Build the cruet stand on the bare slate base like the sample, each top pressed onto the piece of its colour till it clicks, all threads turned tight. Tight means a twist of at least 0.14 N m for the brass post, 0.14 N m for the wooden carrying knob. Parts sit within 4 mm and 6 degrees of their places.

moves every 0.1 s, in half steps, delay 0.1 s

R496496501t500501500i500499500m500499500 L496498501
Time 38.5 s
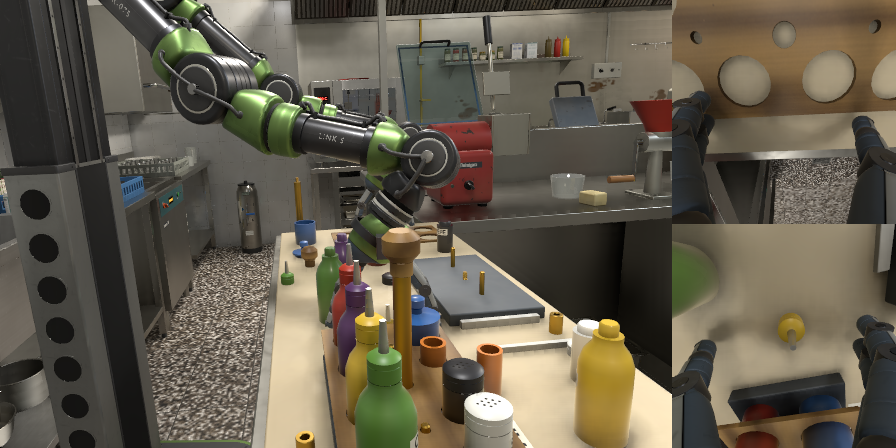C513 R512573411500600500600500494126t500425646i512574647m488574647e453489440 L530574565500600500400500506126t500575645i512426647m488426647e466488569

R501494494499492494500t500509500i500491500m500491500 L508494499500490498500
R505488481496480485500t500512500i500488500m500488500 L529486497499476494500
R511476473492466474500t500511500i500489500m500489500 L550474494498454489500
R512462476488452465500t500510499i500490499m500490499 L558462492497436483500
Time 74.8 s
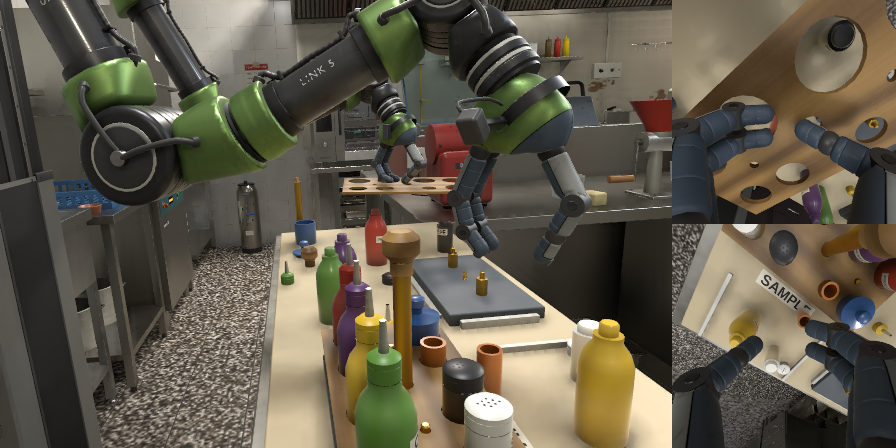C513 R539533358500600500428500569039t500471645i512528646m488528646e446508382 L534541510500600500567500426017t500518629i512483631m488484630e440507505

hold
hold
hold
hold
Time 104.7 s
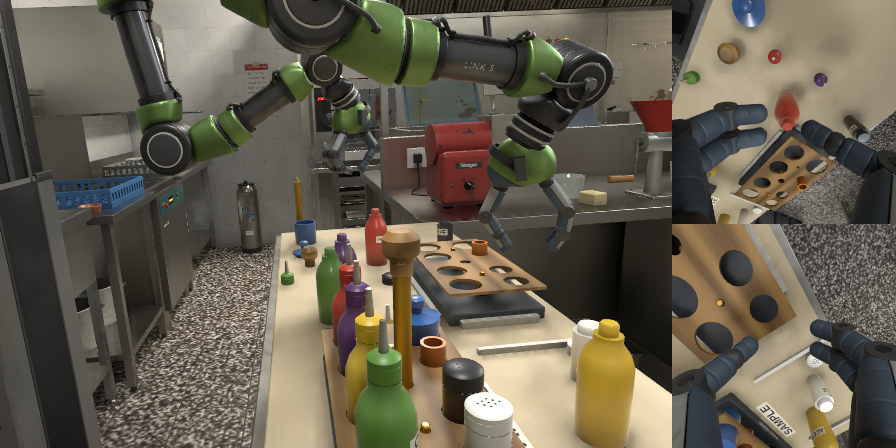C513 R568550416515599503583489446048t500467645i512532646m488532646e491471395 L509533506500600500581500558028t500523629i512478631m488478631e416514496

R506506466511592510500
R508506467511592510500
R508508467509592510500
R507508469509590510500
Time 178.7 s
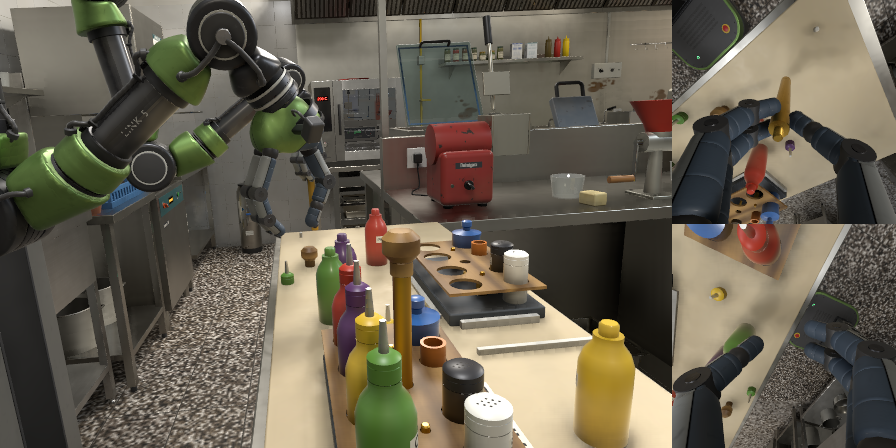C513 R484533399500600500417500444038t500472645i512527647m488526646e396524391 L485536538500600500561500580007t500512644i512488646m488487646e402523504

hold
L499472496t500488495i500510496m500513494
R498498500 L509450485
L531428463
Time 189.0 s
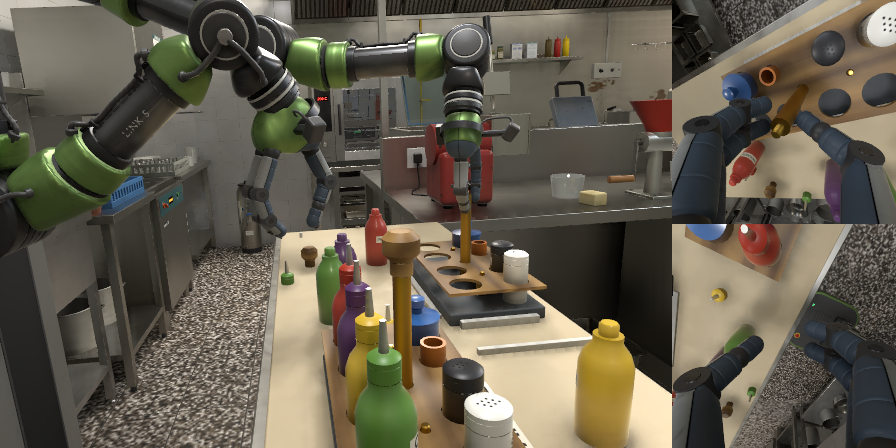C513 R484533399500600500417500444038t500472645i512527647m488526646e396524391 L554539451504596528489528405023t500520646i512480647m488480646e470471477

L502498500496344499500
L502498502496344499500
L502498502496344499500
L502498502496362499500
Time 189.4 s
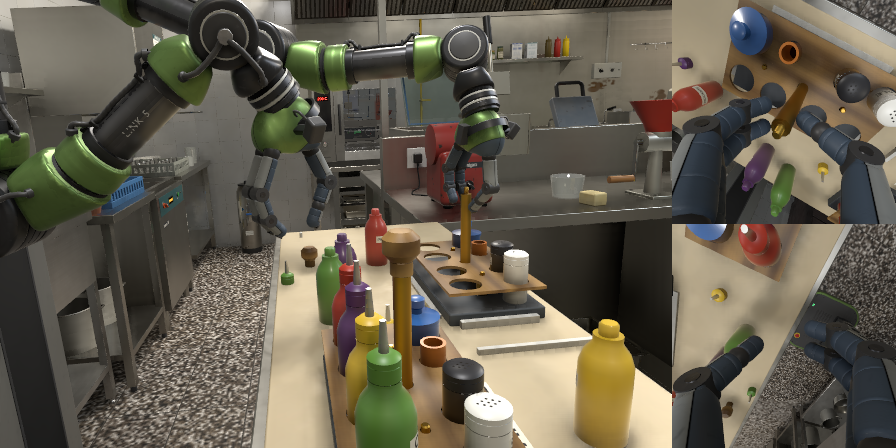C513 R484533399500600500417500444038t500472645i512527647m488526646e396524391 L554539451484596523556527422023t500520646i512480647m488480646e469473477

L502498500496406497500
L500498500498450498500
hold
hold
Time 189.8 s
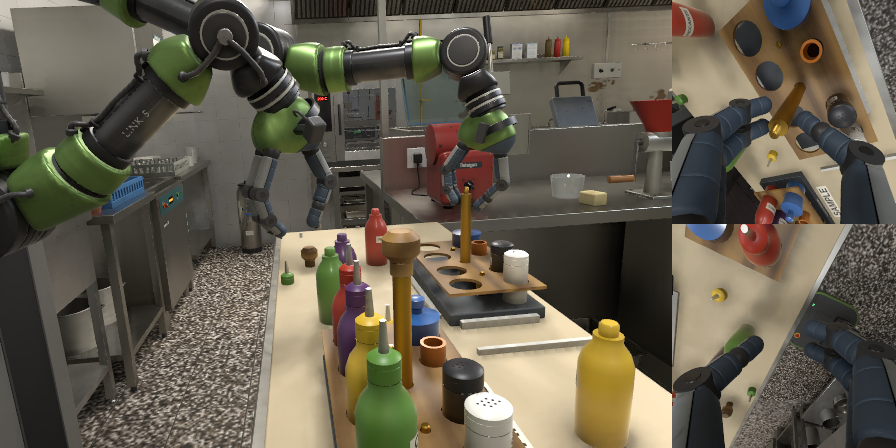C513 R484533399500600500417500444038t500472645i512527647m488526646e396524391 L554539451478597513583526450023t500520646i512480647m488480646e469474477

hold
hold
Lt500495500i500506500m500504501
hold
Lt500495500i500506500m500505500
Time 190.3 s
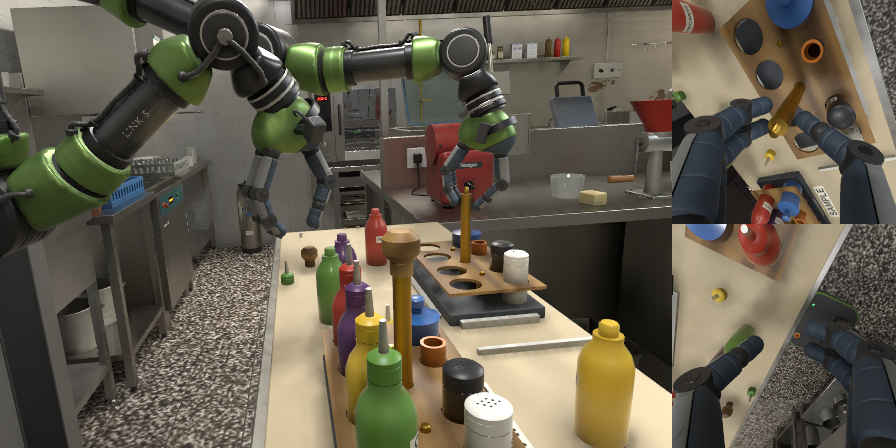C513 R484533399500600500417500444038t500472645i512527647m488526646e396524391 L554539451478597513583526451017t500517646i512484647m488482647e469474477

Lt500495500i500505500m500506500
Lt500497499i500503499m500503499
Lt500492496i500506497m500506497
L496498501500518500500t500488494i500508496m500508496
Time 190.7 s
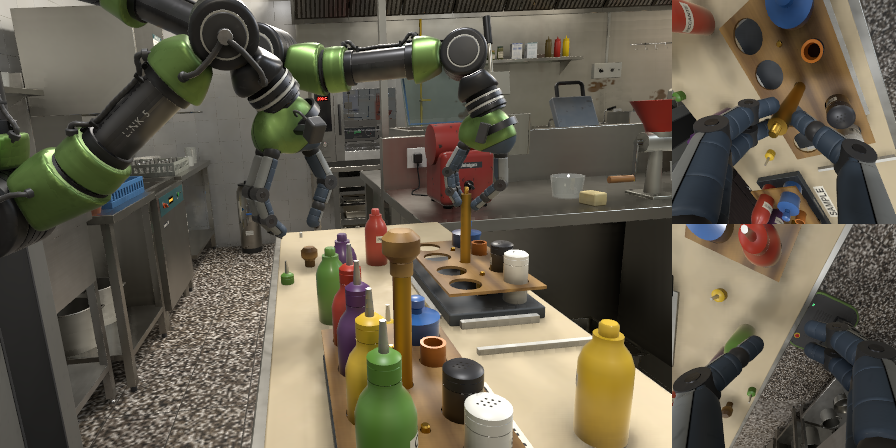C513 R484533399500600500417500444038t500472645i512527647m488526646e396524391 L554539451478597513583526451010t500515645i512488647m488487646e469474477

L494498501500564500500i500508496
L490496498502610498500t500487494i500509496m500508497
L488496498502642498500t500486494i500510496m500509496
L488496498502658498500i500509497m500509497
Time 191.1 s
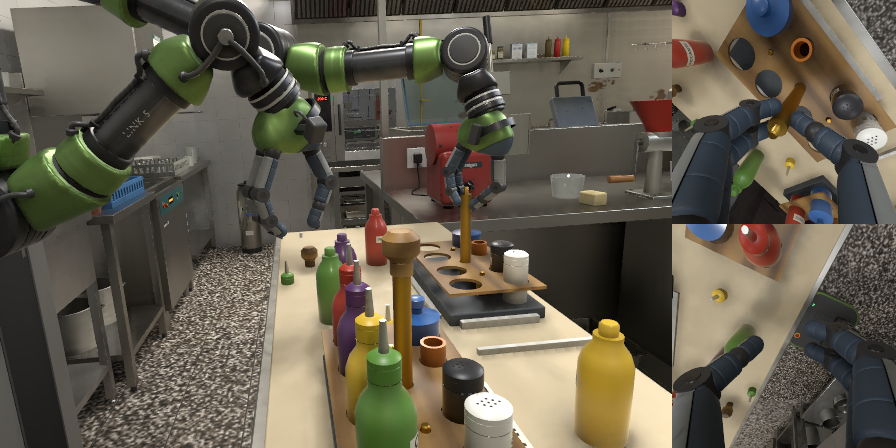C513 R484533399500600500417500444038t500472645i512527647m488526646e396524391 L554540451486596523553527420008t500514644i512490645m488488645e469474477

L488496500500662500500
L488496502500664500500
L487496506500666500500
L489496506500666500500
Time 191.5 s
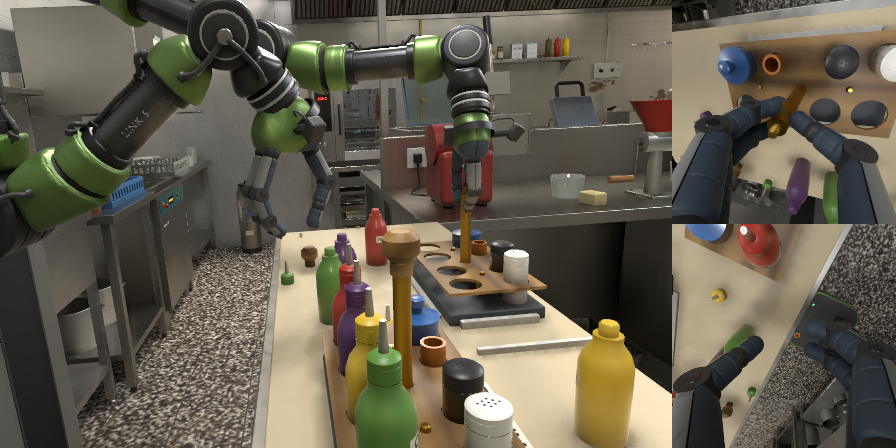C513 R484533399500600500417500444038t500472645i512527647m488526646e396524391 L553540450510596527472529408007t500514644i512490646m488488646e470473477

L490496509502666500500
L490496511502664500500
L492496511502664500500
L494496511504664503500
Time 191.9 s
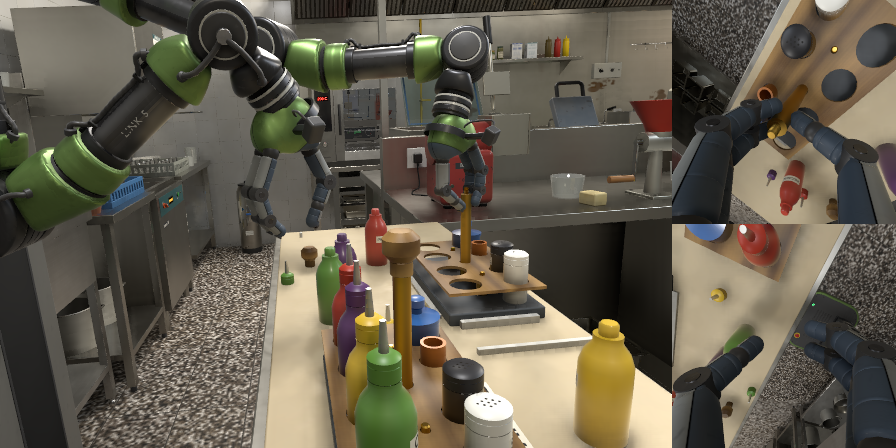C513 R484533399500600500417500444038t500472645i512527647m488526646e396524391 L553540451528595510412530464007t500514644i512490646m488488646e470472477

L496496512504664501500
L498496512504666501500
L500496512504666501500
L502496511504666499500
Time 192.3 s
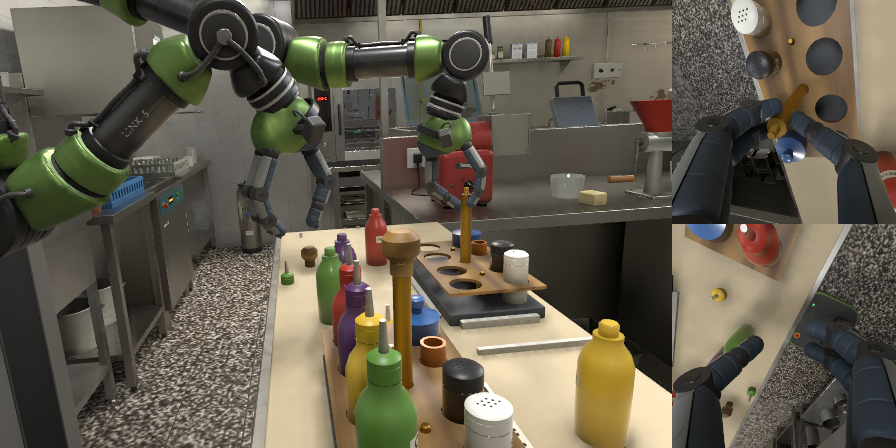C513 R484533399500600500417500444038t500472645i512527647m488526646e396524391 L553540452526595485417530547007t500514644i512490646m488488646e471470477

L505496509504666499500
L505496507504666499500
L505496505505666497500
L506496503505666497500
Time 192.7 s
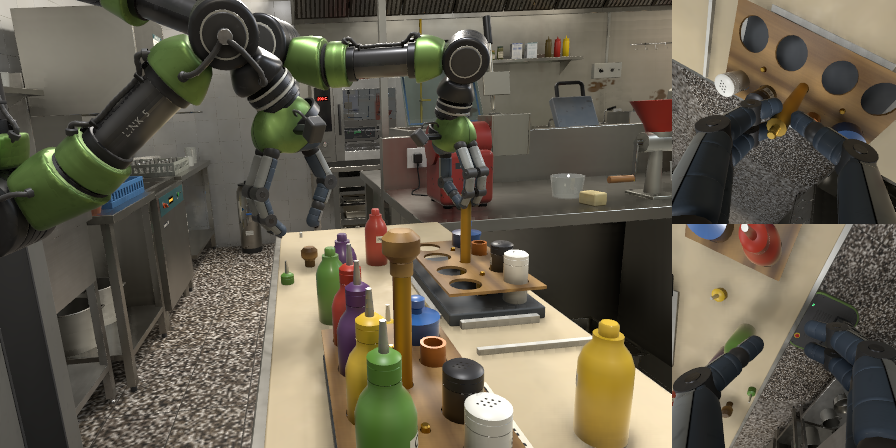C513 R484533399500600500417500444038t500472645i512527647m488526646e396524391 L553540452502595470495530595007t500514644i512490646m488488646e471470477

L506496501505666495500
L504496499505666495500
L505496497505666495500
L503496494503664496500
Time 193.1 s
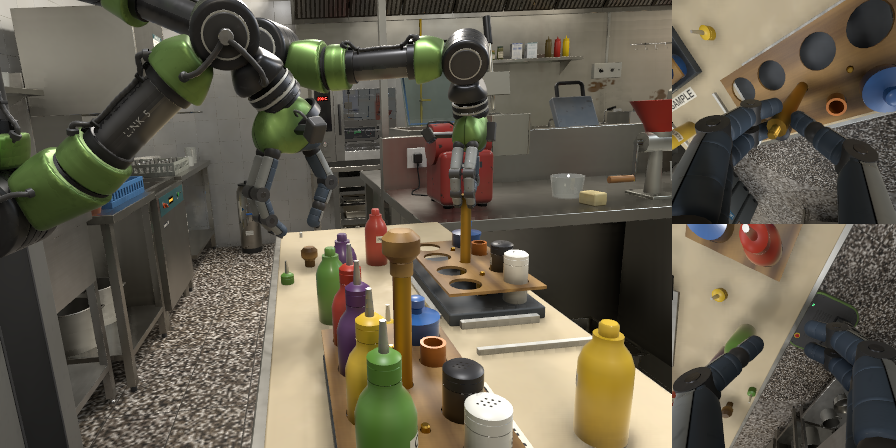C513 R484533399500600500417500444038t500472645i512527647m488526646e396524391 L554540452482596478564528572007t500514644i512490646m488488646e470472477

L501496494503664496500
L499496494501646496500t500491497i500505498m500505498
L499496496501602494500t500498500i500501500m500501500
Lt500501500i500499500m500499500
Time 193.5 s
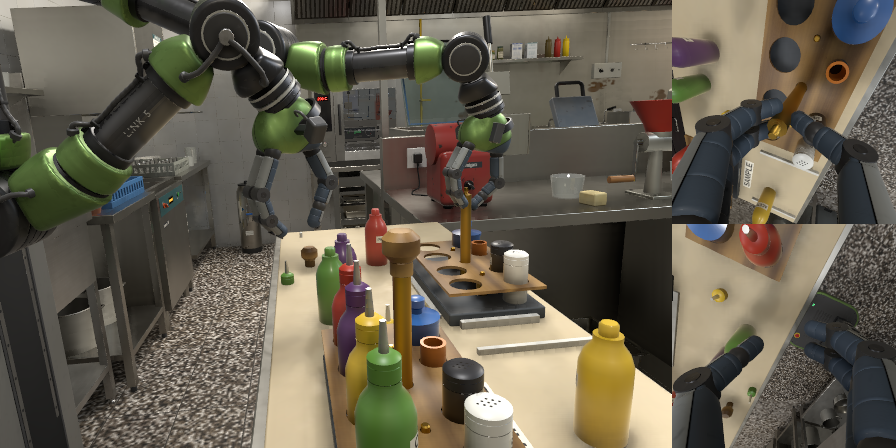C513 R484533399500600500417500444038t500472645i512527647m488526646e396524391 L554540452473596498596527505008t500514645i512490646m488488646e469473477

Lt500502500i500497500m500497500
Lt500503500i500496500m500496500
Lt500503500i500496500m500496500
Lt500503500i500497500m500497500
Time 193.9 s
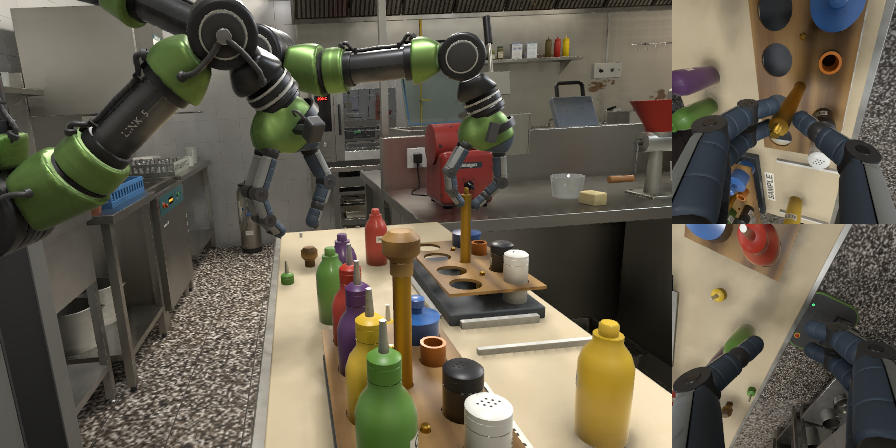C513 R484533399500600500417500444038t500472645i512527647m488526646e396524391 L554540451474597501597526496015t500518645i512486646m488485646e469474477

Lt500502500i500496500m500497500
Li500496500
Lt500501500m500498500
L495498503500482502500
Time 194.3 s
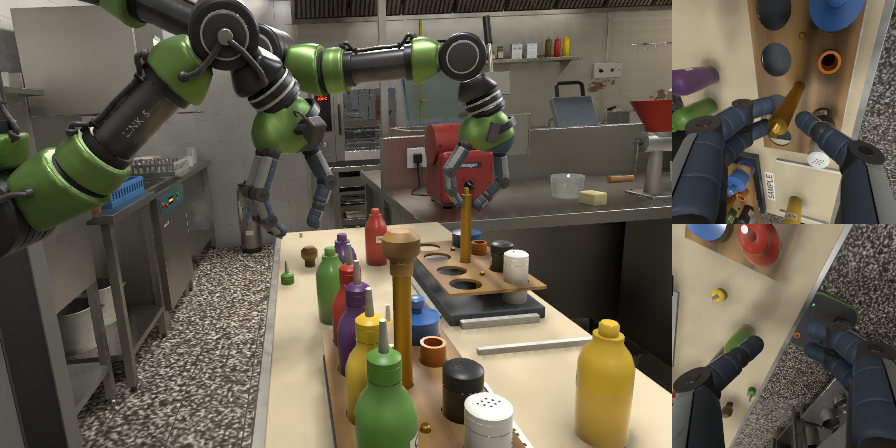C513 R484533399500600500417500444038t500472645i512527647m488526646e396524391 L554540451474597501597526496021t500520645i512482646m488482646e469474477

L495498505500436502500i500499500
L495498507498390502500i500499500
L494498509498358500500
L494496509498344500500m500499500
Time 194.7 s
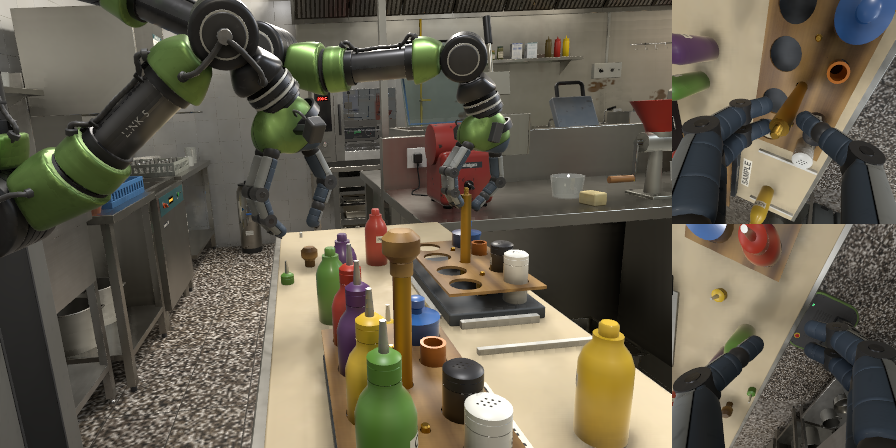C513 R484533399500600500417500444038t500472645i512527647m488526646e396524391 L554540452477596485583528548022t500520645i512481646m488481646e469473477

L492496509498338500500
L493496507500336500500
L493498507500336500500
L491498505500336500500
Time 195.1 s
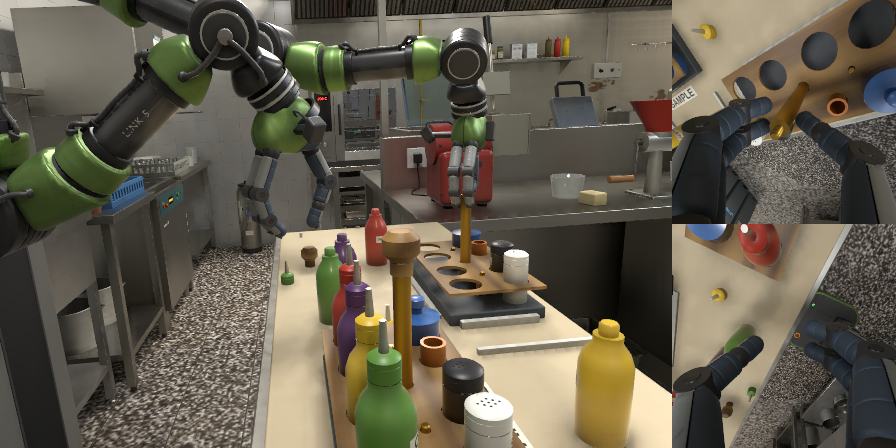C513 R484533399500600500417500444038t500472645i512527647m488526646e396524391 L554540452494596472526529592022t500520645i512481646m488480646e470472476

L489498504500336502500
L489498502500336502500
L489496502500336502500
L490498500500336502500
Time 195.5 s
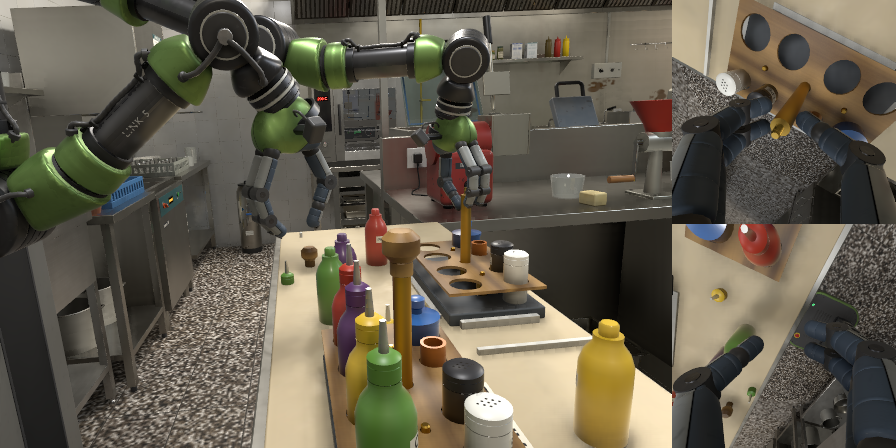C513 R484533399500600500417500444038t500472645i512527647m488526646e396524391 L553540451518595476445530578022t500520645i512481646m488480646e470471476

L490496500498336502500
L492496499497336504500
L492498499497336504500
L494498497497336504500
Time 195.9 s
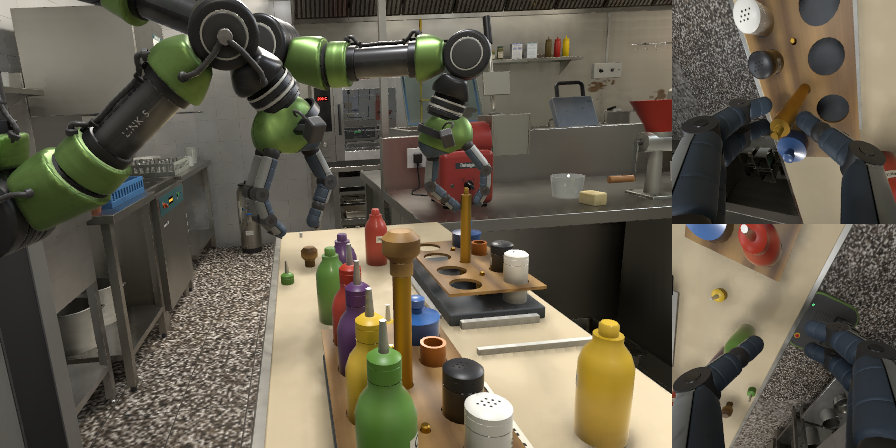C513 R484533399500600500417500444038t500472645i512527647m488526646e396524391 L554540451530595501405530495022t500520645i512481646m488480646e471470476

L494498497497336504500
L496498497496336501500
L496498497496336501500
L498498498496336501500
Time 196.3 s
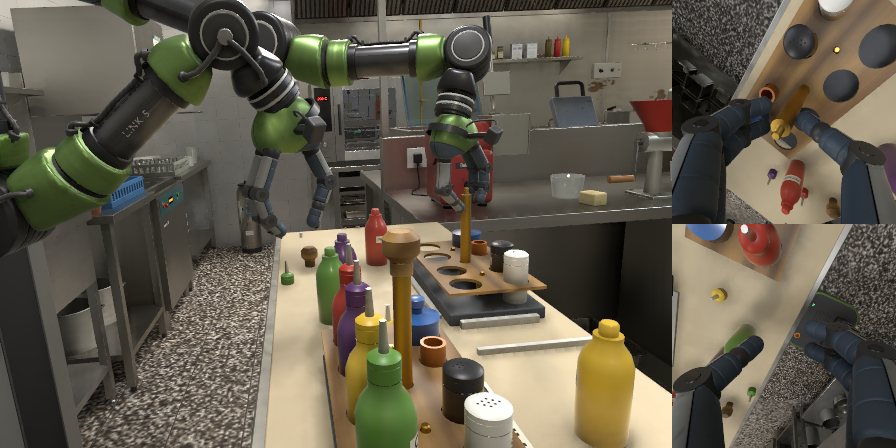C513 R484533399500600500417500444038t500472645i512527647m488526646e396524391 L554540451521596521436529429022t500520645i512481646m488480646e471470477

L500496498496336501500
L500498500496336501500
L502498500494336499500
L502498502494336499500
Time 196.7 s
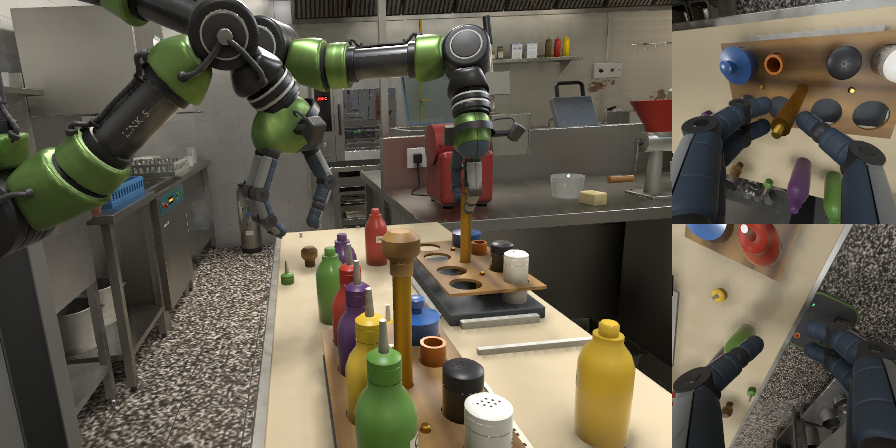C513 R484533399500600500417500444038t500472645i512527647m488526646e396524391 L554540451497596528515528405022t500520645i512481646m488480646e470472477

L502498502496336499500
L502498502496356499500
L502498500496400497500
hold
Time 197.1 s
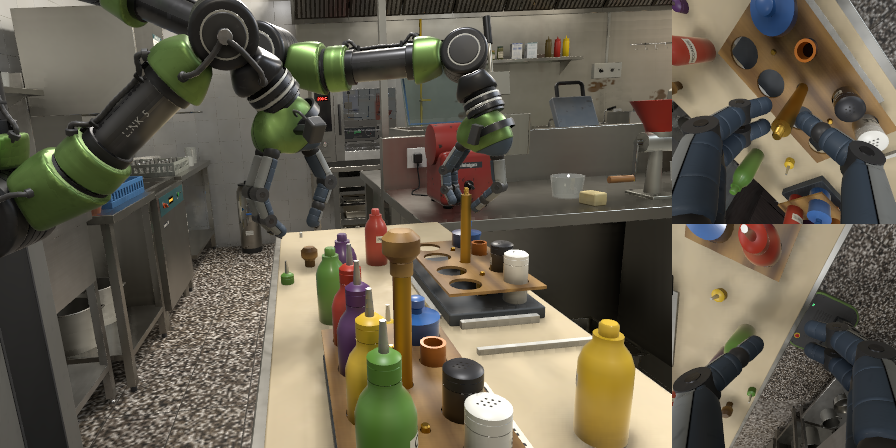C513 R484533399500600500417500444038t500472645i512527647m488526646e396524391 L554540451478596516578527444022t500520645i512481646m488480646e469473477

hold
hold
L496498501
hold
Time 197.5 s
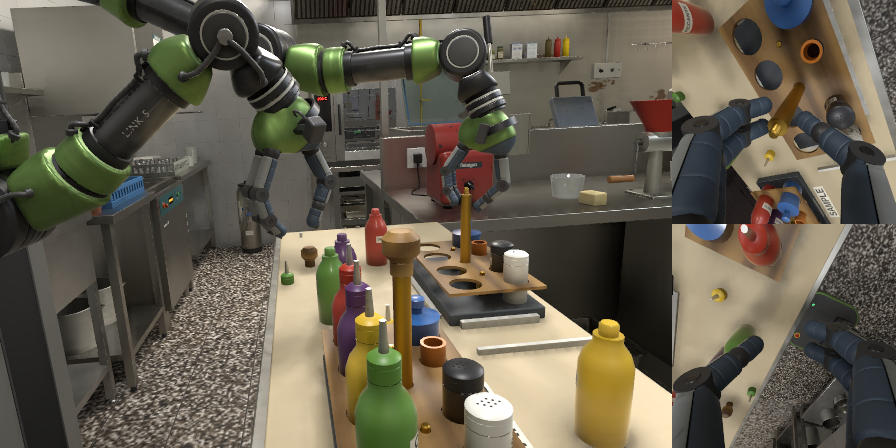C513 R484533399500600500417500444038t500472645i512527647m488526646e396524391 L554540451478597513583526451022t500520645i512481646m488480646e469474477

Lt500496500i500504500m500504500
hold
Lt500496500i500504500
Lt500496500i500504500m500504500
Lt500496500i500504500m500504500
Lt500499500i500504500m500504500
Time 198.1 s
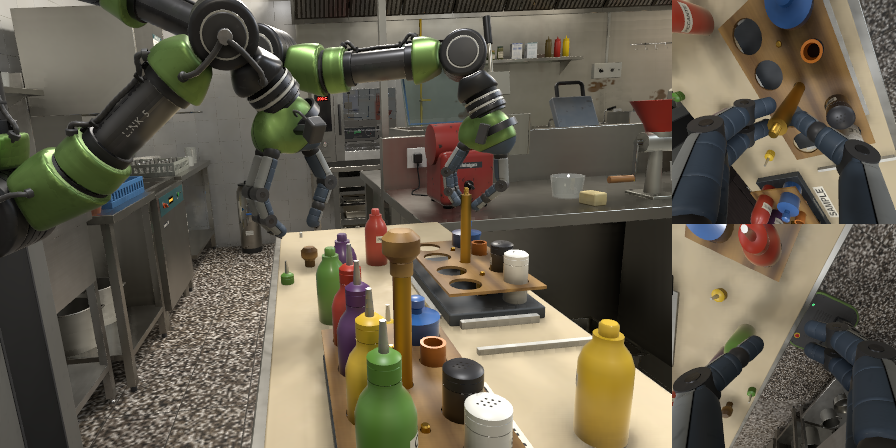C513 R484533399500600500417500444038t500472645i512527647m488526646e396524391 L554540451478597513583526451013t500516645i512485646m488485646e469474477

Lt500497499i500501500m500501500
Lt500492496i500505497m500505497
Lt500486494i500509496m500509496
Lt500485493i500510495m500510495
L494496501500518500500i500509497m500510496
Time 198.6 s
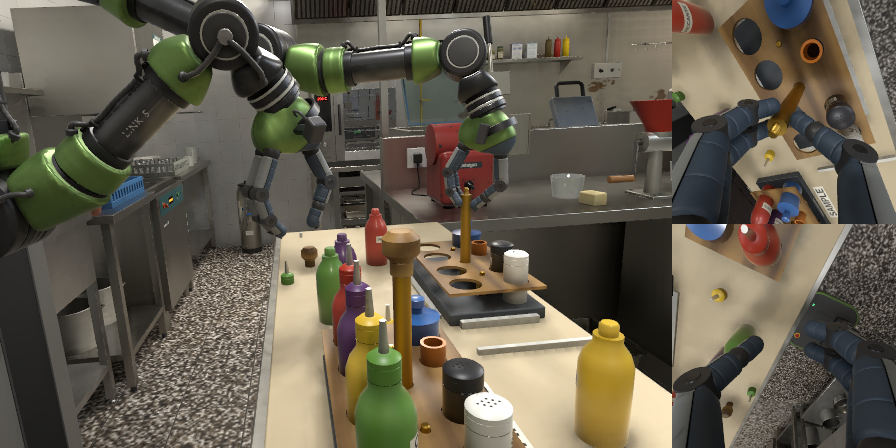C513 R484533399500600500417500444038t500472645i512527647m488526646e396524391 L554540451478597513583526451008t500513644i512488645m488487646e469474477

L492496501502564500500
L490496500502610500500
L488496498502642500500
L488496500502658500500
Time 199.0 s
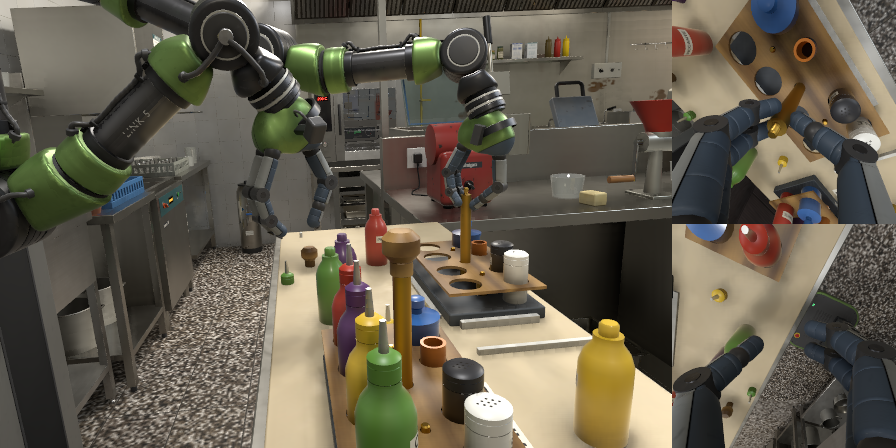C513 R484533399500600500417500444038t500472645i512527647m488526646e396524391 L554540451484596521561527426008t500513644i512489645m488488645e469473477

L488496502500662498500
L487496504500664500500
L487496506500666500500
L489496506500666500500
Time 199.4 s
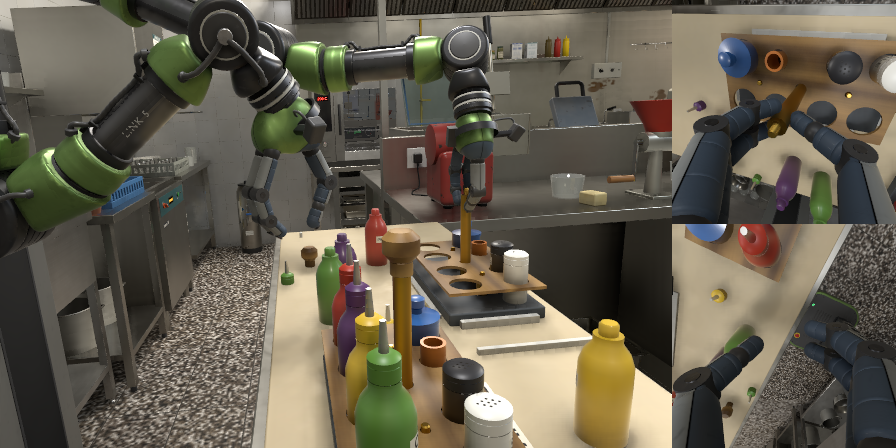C513 R484533399500600500417500444038t500472645i512527647m488526646e396524391 L554540450507596528483528406008t500513644i512489646m488488645e470473477

L490496509500666500500
L492496511502664500500
L494496511502664500500
L496496512504664501500
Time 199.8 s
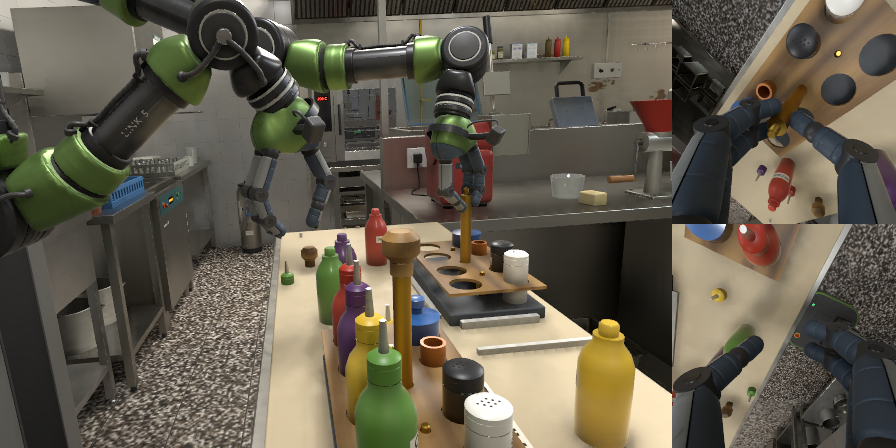C513 R483533399500600500417500444038t500472645i512527647m488526646e396524391 L553540451527596512416530455008t500514644i512489646m488488645e470471477

L496496512504666501500
L498496512504666501500
L500496510504666501500
L502496511504664499500
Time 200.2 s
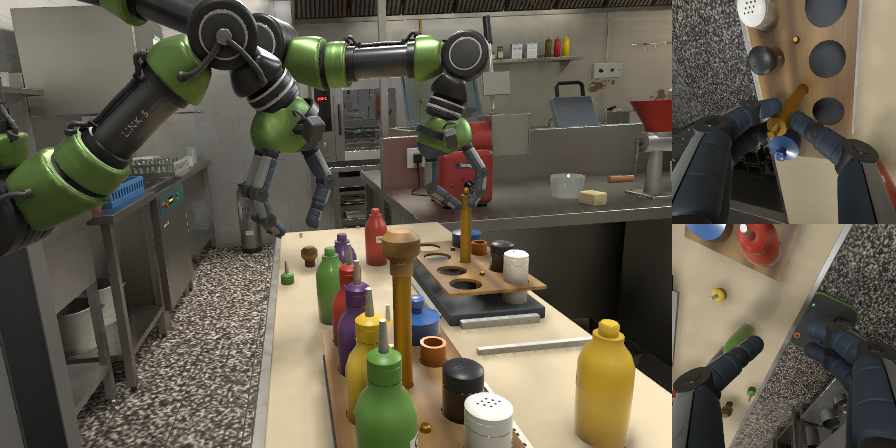C513 R484533399500600500417500444038t500472645i512527647m488526646e396524391 L553540452526595485417530547007t500513644i512489646m488488645e471470477

L505496509504664499500
L505496507505666497500
L505496505505666497500
L506496503505666497500
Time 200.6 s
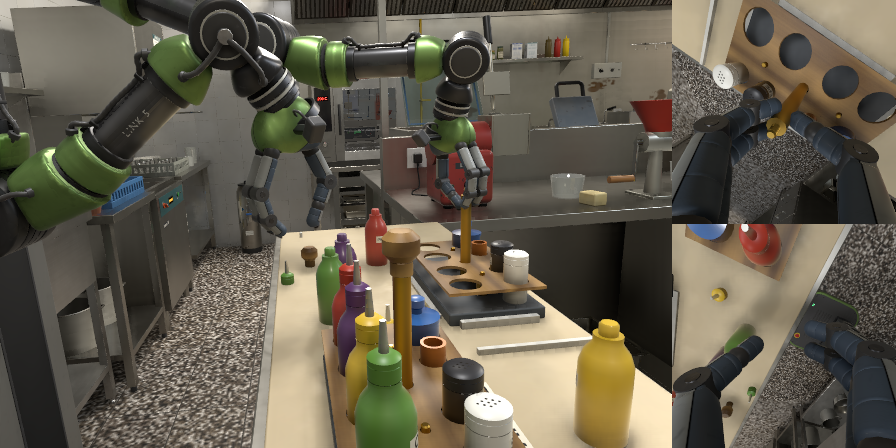C513 R484533399500600500417500444038t500472645i512527647m488526646e396524391 L553540452509595471473530592007t500513644i512489646m488488645e471471477

L506496499505666497500
L505496497505666495500
L503496496503666494500
L501496494503666494500
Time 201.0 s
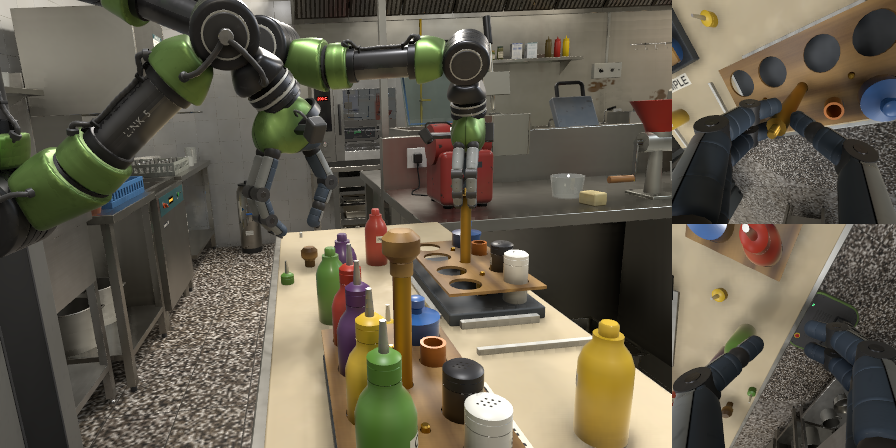C513 R484533399500600500417500444038t500472645i512527647m488526646e396524391 L554540452482596478563528572007t500513644i512489646m488488645e470472477

L499496494503666496500
L499496494503648496500t500492497i500505498m500506498
L499496496501602496500t500498500i500501500m500501500
Lt500501500i500498500m500499500
